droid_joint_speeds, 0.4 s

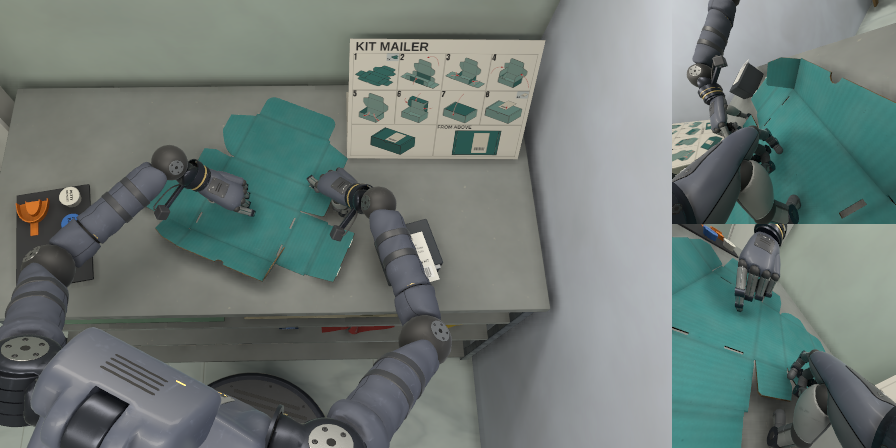R joints 51 24 -63 61 88 -42 -47, 632 -69 2, 9 15 -98, 46 87 18, 28, tips 16 17 107, 16 77 107, 6 43 74, -10 40 66, -21 39 60. L joints 39 30 -45 78 79 -69 -79, 555 132 12, 22 -4 -97, 14 99 -1, 41, tips 14 -8 118, 15 -85 119, 6 -44 74, -10 -40 66, -21 -39 60. Torso joints 774. Base. Camera 80 -228 1314, 35 9 -93, 26 -96 1

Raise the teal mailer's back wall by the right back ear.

[0.02, -0.05, -0.01, -0.04, 0.00, -0.02, -0.01, 0.78, 0.004, 0.013, 0.000, 0.004, -0.013, -0.001, 0.000, 0.000, 0.000, 0.000, 0.000, 0.000, 0.000, 0.000, 0.000, 0.00, 0.00, 0.00, 0.00, 0.00, 0.00, 0.00, 0.54, 0.003, 0.001, 0.002, 0.000, 0.000, 0.000, 0.000, 0.000, 0.000, 0.000, 0.000, 0.000, 0.000, 0.000, 0.000, 0.000, 0.000, 0.000, 0.000]
